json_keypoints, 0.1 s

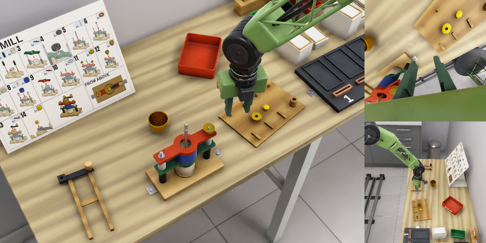R 834 -48 122, 0 0 -100, -73 -68 0, 39. Base. Camera 576 704 1099, 30 -53 -79, -87 -50 1
{"arm": {"points": [833.7, -47.9, 242.0, 855.5, -27.6, 122.1, 812.2, -67.6, 122.0]}, "base": [0.0, 0.0, 0.000]}

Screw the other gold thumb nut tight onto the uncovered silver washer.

{"arm": {"points": [825.1, -74.3, 228.2, 840.7, -49.0, 108.3, 809.5, -99.0, 108.1]}, "base": [0.1, 0.0, 0.000]}
